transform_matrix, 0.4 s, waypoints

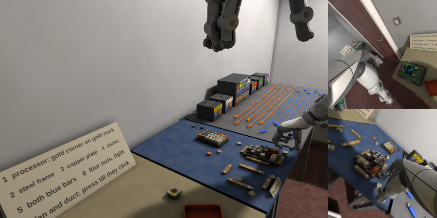R 157 -344 23, 0 0 -100, 65 -76 0, 11, tips 16 31 123, 18 69 124, 7 47 80, -11 43 71. L 673 48 521, 0 0 -100, -100 0 0, 104, tips 9 10 133, 25 -112 135, 6 -113 135, -11 -113 131. Base. Camera 874 288 542, -28 -89 -36, -95 32 -4
right matrix: 0.763 0.646 -0.002 0.157 0.646 -0.763 -0.004 -0.344 -0.004 0.002 -1.000 0.023; gripper: 0.011; thumb: 0.016 0.031 0.123; index: 0.018 0.069 0.124; middle: 0.007 0.047 0.080; ring: -0.011 0.043 0.071
left matrix: 0.000 -1.000 -0.002 0.673 -1.000 0.000 0.001 0.048 -0.001 0.002 -1.000 0.521; gripper: 0.104; thumb: 0.009 0.010 0.133; index: 0.025 -0.112 0.135; middle: 0.006 -0.113 0.135; ring: -0.011 -0.113 0.131
base: 0.000 0.000 0.000

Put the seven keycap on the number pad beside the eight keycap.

right matrix: 0.764 0.646 -0.001 0.157 0.646 -0.764 -0.004 -0.345 -0.004 0.002 -1.000 0.005; thumb: 0.017 0.031 0.123; middle: 0.007 0.047 0.079
left matrix: 0.000 -1.000 -0.001 0.673 -1.000 0.000 0.001 0.048 -0.001 0.001 -1.000 0.521
